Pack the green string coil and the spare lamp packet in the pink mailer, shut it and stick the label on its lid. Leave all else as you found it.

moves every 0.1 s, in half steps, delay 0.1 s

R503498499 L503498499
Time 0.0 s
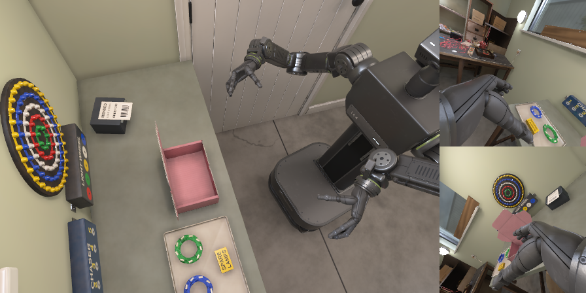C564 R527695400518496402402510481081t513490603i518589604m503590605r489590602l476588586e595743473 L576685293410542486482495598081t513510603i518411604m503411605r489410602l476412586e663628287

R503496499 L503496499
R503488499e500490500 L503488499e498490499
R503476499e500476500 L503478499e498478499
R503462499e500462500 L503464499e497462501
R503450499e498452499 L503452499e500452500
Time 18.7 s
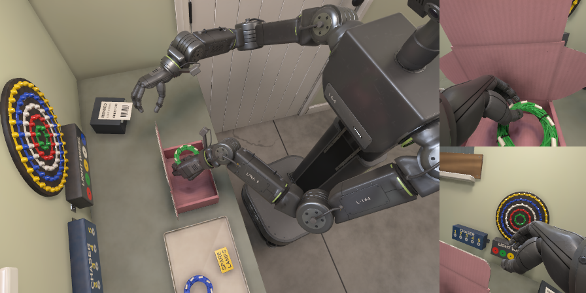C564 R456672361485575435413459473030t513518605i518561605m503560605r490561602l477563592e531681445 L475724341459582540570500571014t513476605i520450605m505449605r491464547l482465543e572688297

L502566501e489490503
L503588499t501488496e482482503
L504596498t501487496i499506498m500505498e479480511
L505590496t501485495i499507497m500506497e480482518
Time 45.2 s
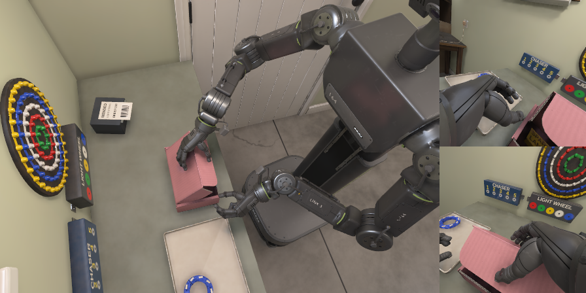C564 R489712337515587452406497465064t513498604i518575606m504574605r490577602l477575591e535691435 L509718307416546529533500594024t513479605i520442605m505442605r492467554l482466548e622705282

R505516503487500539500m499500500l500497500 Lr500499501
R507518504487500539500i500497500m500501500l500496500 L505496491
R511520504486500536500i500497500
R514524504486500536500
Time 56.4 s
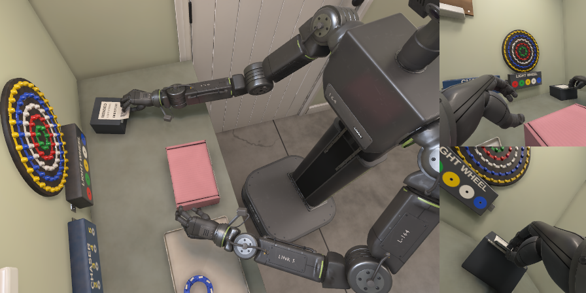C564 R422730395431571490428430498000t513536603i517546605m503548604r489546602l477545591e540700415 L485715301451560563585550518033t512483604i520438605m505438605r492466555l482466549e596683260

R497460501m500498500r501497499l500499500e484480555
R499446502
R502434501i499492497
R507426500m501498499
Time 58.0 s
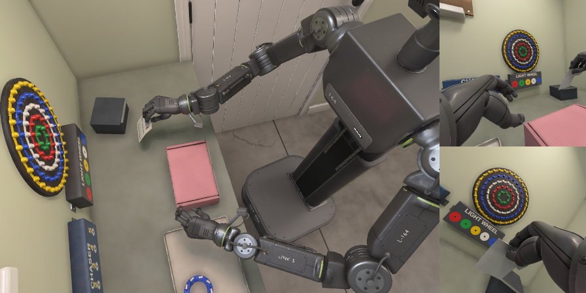C564 R454704366431571483430429491000t512536603i517544604m504547604r490543601l477544591e549700433 L485715301451560563585550518033t512483604i520438605m505438605r492466555l482466549e596683260

R602498395499488502500e538532451
R603500396499488502500e539532446
R601500397499490502500e539530442
R594500404499490502500e537526445
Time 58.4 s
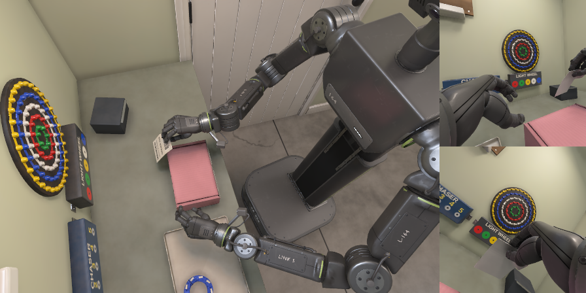C564 R471704348432570478431429487000t512536603i517544604m504547604r490543601l477544591e555705425 L485715301451560563585550518033t512483604i520438605m505438605r492466555l482466549e596683260

R581500418499490502500e531520451
R558498441e523512465
R534498467e512506479
hold
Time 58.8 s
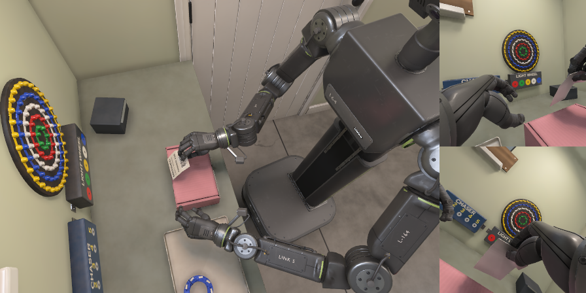C564 R482704337432569476432428484000t512536603i517544604m504547604r490543601l477544591e560708418 L485715300451560563585550518033t512483604i520438605m505438605r492466555l482466549e596683260

hold
Rt502508497m500495497l499499500
hold
hold
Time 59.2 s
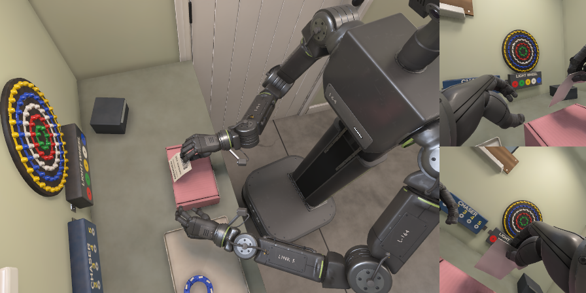C564 R482704337432569475432428484000t512536603i517544604m504546604r490543601l477544591e560708418 L485715301451560563585550518033t512483604i520438605m505438605r492466555l482466549e596683260

hold
R501500503
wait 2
R501510503
R503522502 L500500504
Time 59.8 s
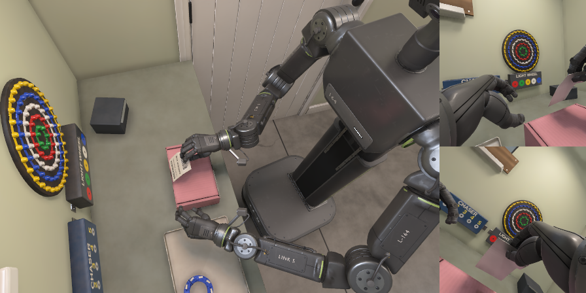C564 R482705337432569475432428484000t512536603i517544604m504546604r490543601l476543591e560708418 L485715301451560563585550518033t512483604i520438605m505438605r492466555l482466549e596683260

R510536503 L493504519
R518544506 L483508536
R527550509 L471516562
R533550510 L461522582
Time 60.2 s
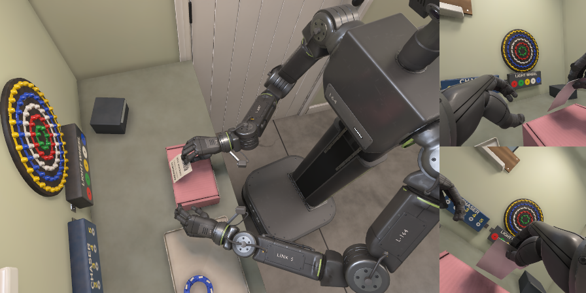C564 R483710337432569475432428484000t512536603i517544604m504546604r490543601l476543591e564709419 L483716304451560563585550518033t512483604i520438605m505438605r492466555l482466549e593684264

R536550510 L456526595500502500500
R536550510t501508497 L455526599
R536550510e527502514 L462528596
R534550509m500497498 L473528589
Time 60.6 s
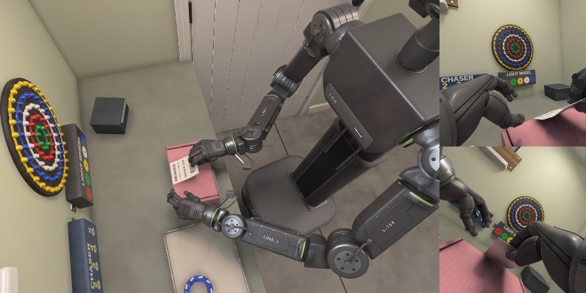C564 R489719339432569475432428484000t513536603i517544605m504545603r490543601l476543591e570709421 L475720319451560564585550518033t512483604i520438605m505438605r492466555l482466549e584688276

R530544508 L484526574
R525536505 L490522559
R517522503 L496526537
Rt501506498i500494498m500497499 L499532518
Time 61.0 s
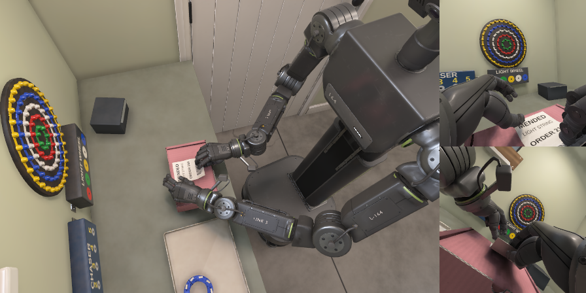C564 R494726340432569475432428484000t512536603i517544605m504546603r490543601l476543591e573709423 L472725331451560564585550518033t512483604i520438605m505438605r492466555l482466549e581692286

R504504500t500502499i500498499m500499499 L500528507
Rt500499500i500501500m500501500r500501500l500501500 L502520504
Rt500499500i500502500m500502500r500502500l500502500 L502514501t498503500
Rt500498500i500502500m500503500r500503500l500503500 Lt496506501
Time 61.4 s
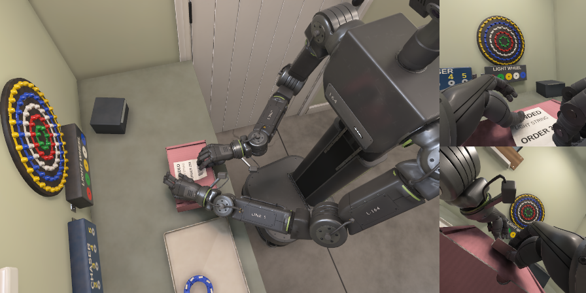C564 R494727340432569475432428484000t512535603i518545605m503546603r490544601l477544591e573709423 L472728332451560564585550518028t516479604i520438605m505438605r492466555l482466549e581693290

Rt500497500i500503500m500503500r500503500l500503500 Lt495508501
Rt500492500i500506500m500506500r500508500l500507500 Lt493510502
Rt501490501i500507501m500506502r500508501l500510500 Lt492511502
Rt501489501i500506501r500508501l500508500 Lt491512502
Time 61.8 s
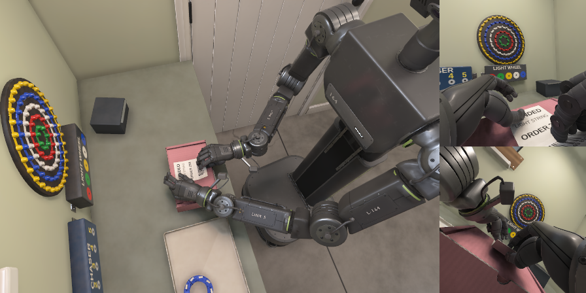C564 R494727340432569475432428484007t512530603i518550605m503551603r490549601l477549591e573709423 L472729332452560564585550518027t517478603i520438605m505438605r492466555l482466549e581693290

Rt501491501l500506500 Lt490514501
Rt501493501i500502500 L501506503t489515501
Rt501495501 Lt488516500
Rm500501500 Lt487517500
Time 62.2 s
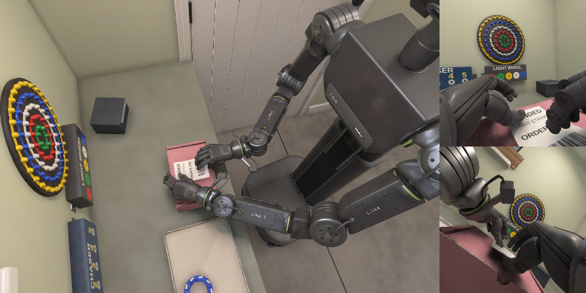C564 R494727340432569475432428484021t512521604i518555605m503554605r490555602l477557591e573709423 L472728332452560564585550518028t517478604i520438605m505438605r492466555l482466549e581693290

Lt487518500
Rt500503500 Lt486519500
Rt500505499 Lt486520499
Lt485521499
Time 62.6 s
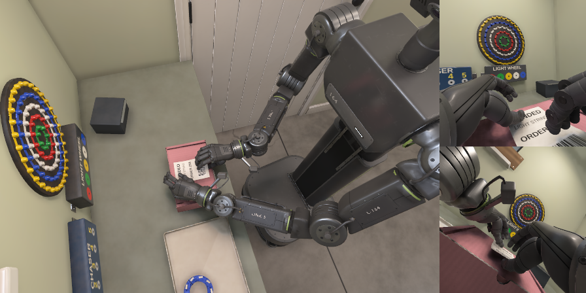C564 R494727340432569475432428484023t513520605i518555605m503555605r490556602l477557591e573709423 L472728332452560564585550518028t516479604i520438605m505438605r492466555l482466549e580693290

Lt485521499
Lt484522499
R498500499 Lt484523498
Lt484524498
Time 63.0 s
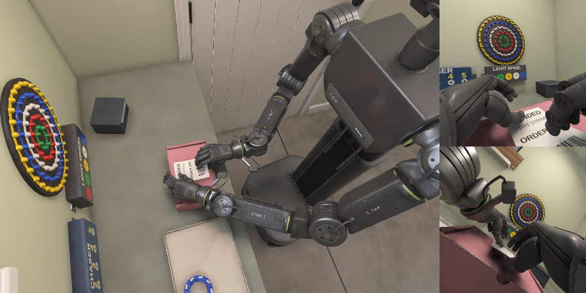C564 R494727340432569475432428484019t513523604i518555605m503555605r490556602l477557591e573709423 L472728332451560564585550518029t515480604i520438605m505438605r492466555l482466549e580693290

Lt483524498
Lt483524498
hold
Lt483524497
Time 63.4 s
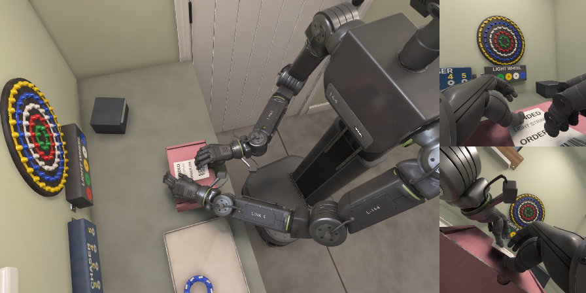C564 R494727340432569475432428484019t513523604i518555605m503555605r490556602l477557591e573709422 L471728332451559564585550518030t514481604i520438605m505438605r492466555l482466549e580693290

hold
R502500501
R506498501
R512498503 Lt483524497
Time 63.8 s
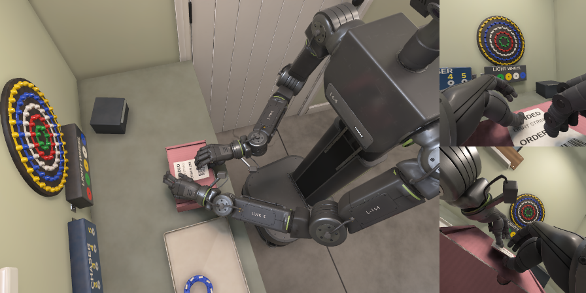C564 R494727340432569475432428484019t513523604i518555605m503555605r490556602l477557591e573709422 L471728332451559564585550518031t514481604i520438605m505438605r492466555l482466549e580693290

R514498504 Lt483522497
R514498504 Lt483521497
R514496504 Lt483520497
R514496504 Lt484519497
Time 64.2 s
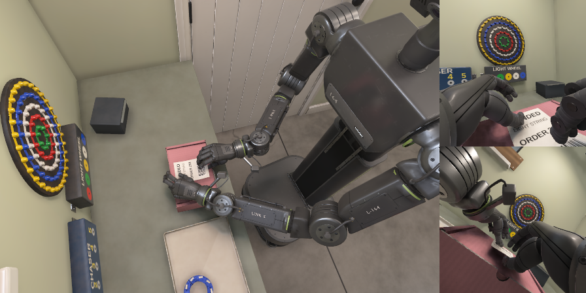C564 R496727341432569475432428484019t513523604i518555605m503555605r490556602l477557591e575709424 L471728332451559564585550518031t513481603i520438605m505438605r492466555l482466549e580693290

R515498502 Lt484518498
R515498502 Lt483516498
R515498502 Lt482514498
R511498502 Lt483513497
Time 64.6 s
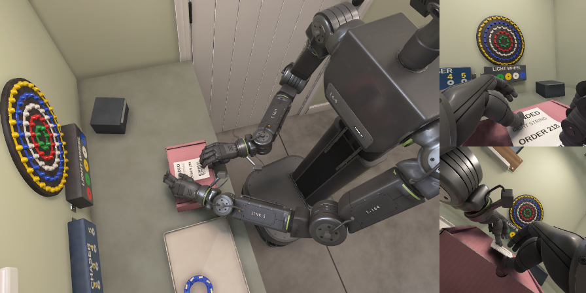C564 R499726341432569475432428484019t513523604i518555605m503555605r490556602l477557591e577709424 L472728332452560564585550518030t513481603i520438605m505438605r492466555l482466549e580693290

hold
Lt484513498
Lt488513499
Lt490513500
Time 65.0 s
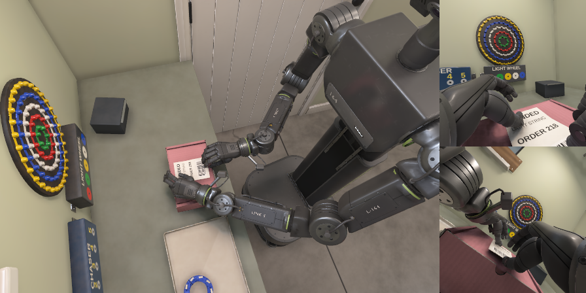C564 R500726342432569475432428484019t513523604i518555605m503555605r490556602l477557591e577709425 L472728333452560564585550518030t513480601i520438605m505438605r492466555l482466549e580693290

Lt492513500
Lt491512500
Lt491512500
R503500499 Lt490513500
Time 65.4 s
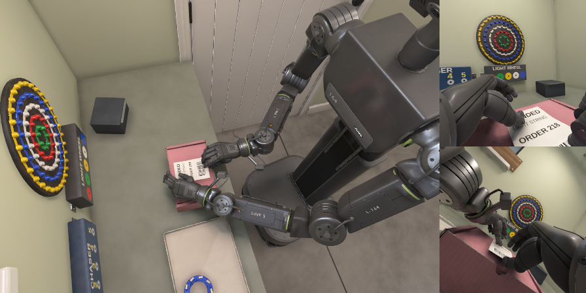C564 R499726342432569475432428484019t513523604i518555605m503555605r490556602l477557591e577709425 L471728332451560564585550518030t515480601i520438605m505438605r492466555l482466549e580693290

R504500498 Lt492513500
Lt496514501
Lt493512501
Lt492512501
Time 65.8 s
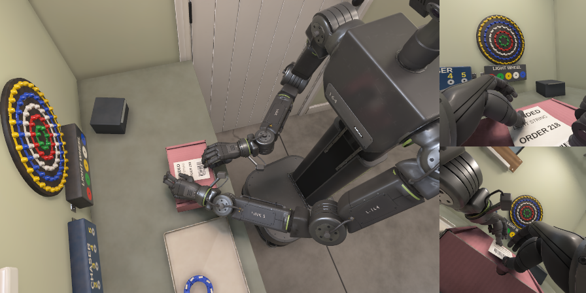C564 R500726341432569475432428484019t513523604i518555605m503555605r490556602l477557591e577709425 L471729332451560564585550518030t517481601i520438605m505438605r492466555l482466549e580693290

hold
Lt492511501
Lt494512501
Lt492511501
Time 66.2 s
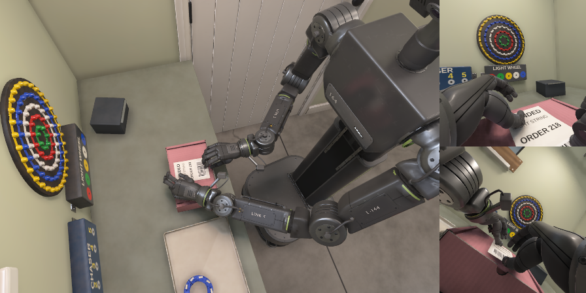C564 R500726341432569475432428484019t513523604i518555605m503555605r490556602l477557591e577709425 L472728332451560564585550518030t516480601i520438605m505438605r492466555l482466549e580693290

hold
Lt491510501
hold
hold
R497494501497496494500t500498500i500502500m500502500r500502500l500502500 Lt492510501
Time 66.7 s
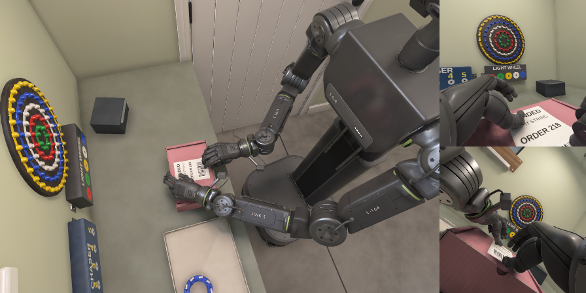C564 R500726341432569475432428484019t513523604i518555605m503555605r490556602l477557591e577709425 L472728332452560564585550518030t516480601i520438605m505438605r492466555l482466549e580693290

R495486501493492484500t500497500i500504500m500504500r500504500l500504500
R491476504487488474500t500496500i500504500m500504500r500504500l500505500 Lt492509501
R489470503484484465500i500503500 Lt491509501
R487472502481482461500e444484539
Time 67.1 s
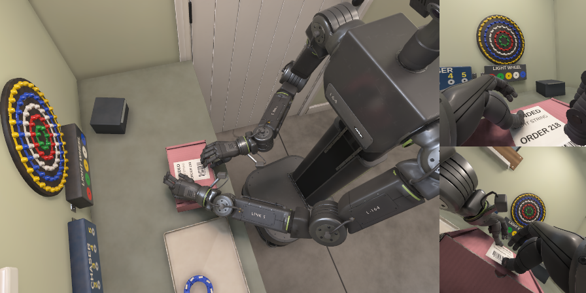C564 R499724341440574469426434484026t513520604i518559605m503559605r490559602l477561591e574708428 L472729332452560564585550518029t516480601i520438605m505438605r492466555l482466549e580693290

R483476501481482458500
R476490502481482458500
R468504500479480457500 Lt491510502
R463514499479480457500
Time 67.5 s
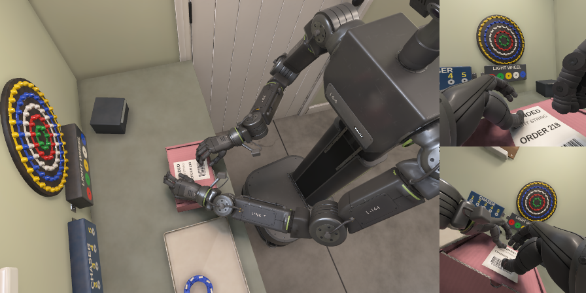C564 R496721341463582456415451482027t513519604i518560605m503559605r490560602l477562591e563705434 L472729332452560564585550518029t516480601i520438605m505438605r492466555l482466549e580693290

R461518500481482458500 Lt491511502
R464516502483484462500
R470516503486488469500 Lt490512502
R480522502491492481500
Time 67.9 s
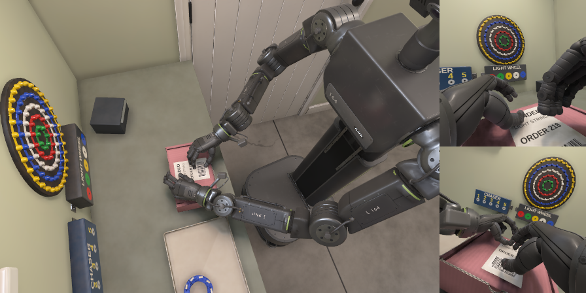C564 R491724340486582445408469477027t513519604i518560605m503559605r490560602l477562591e551699438 L472728332452560564585550518029t516479602i520438605m505438605r492466555l482466549e581693290

R490530501494496490500 Lt490513502
R497536501
R500536500 Lt489515501
hold
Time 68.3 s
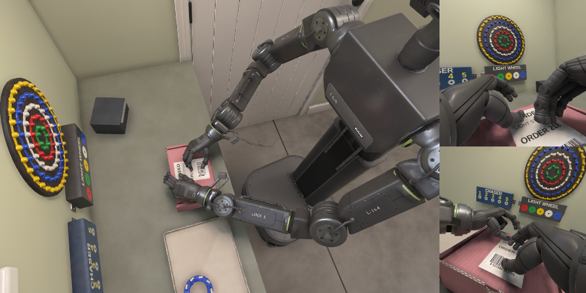C564 R489729341493581442406474476027t513519604i518560605m503559605r490560602l477562591e550699438 L472728332452560564585550518029t516479603i520438605m505438605r492466555l482466549e581693290

R503520499 Lt489516501
R501518498t498498501 Lt489517501
Lt490518501
Rt497497501 Lt489519500
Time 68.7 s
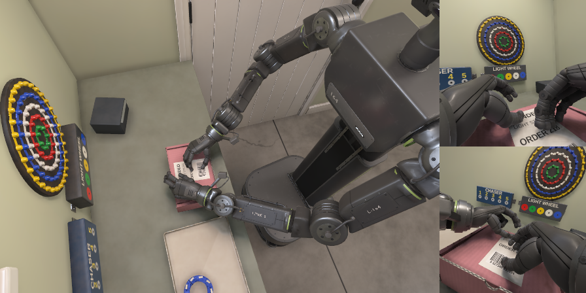C564 R490729341493581442407474476026t515521604i518560605m503559605r491561602l477562591e551699438 L472728332451560564585550518028t514479604i520438605m505438605r492466555l482466549e580693290

Rt496496501 Lt489520500
R499502497r498498501 L498500499t489521500
R499472497t495495501e484490507 L498482499t488522499
R495444513t495489501i500505500m500505500r497503501l500505500 L505456491498498499500
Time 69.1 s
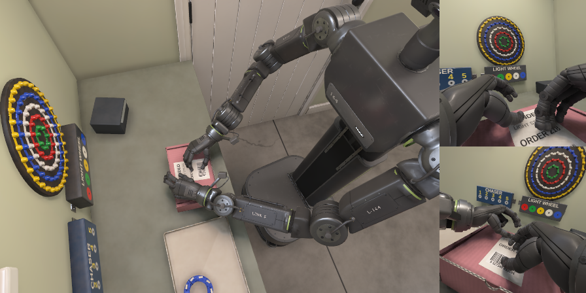C564 R490729341493581442406475475027t513520605i518560605m503559605r490560602l477562591e550699438 L471727332451560564585550518032t512482605i520438605m505438605r492466555l482466549e580693289

R491422543497502498500r498505500 L518430481498498496500t490519498
R486420578496504500500t501496500r500505500 L542420460498494492500t493518497i500494500m500494500e510430378
R484432606493504500500t502495499i500507500m500508500r501508499l500507500 L568430436497490485500t505502500i500491500m500491500e520410361
R479444622493506500500t502499499i500503500m500504500r501503500l500503500 L585448415496486479500t509498501i500488500m500488500
